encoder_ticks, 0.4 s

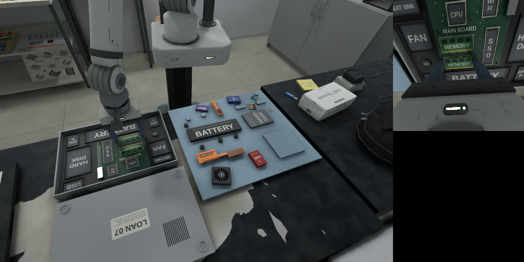R joints 27 44 110 0 26 -38, 509 -228 30, 0 0 -100, 18 -98 0, 72. Torso joints 486. Base. Camera 942 -93 536, -64 13 -76, 17 99 3
2356,2549,3295,2053,2348,1620,72,486,0,0,2048

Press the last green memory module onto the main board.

2356,2542,3296,2053,2353,1620,82,486,0,0,2048
